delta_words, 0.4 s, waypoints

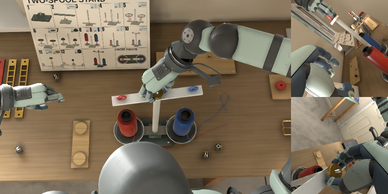R 23 773 294, 0 100 0, -89 0 -45, 22, tips 12 22 104, 20 56 105, 5 57 105, -8 34 48. L -258 862 298, 41 91 10, -88 42 -21, 23, tips 14 -14 91, 14 -64 91, 5 -36 62, -8 -34 55. Base. Camera 1935, -1 94 35, 100 1 0

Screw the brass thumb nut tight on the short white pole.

R left 1 up 1 away 1 cw 52 close 15t501518494i499490497m500490496r500500500 L left 1 tipaway 0 open 1t500500500i500500500m500500500r500500500 B500500500
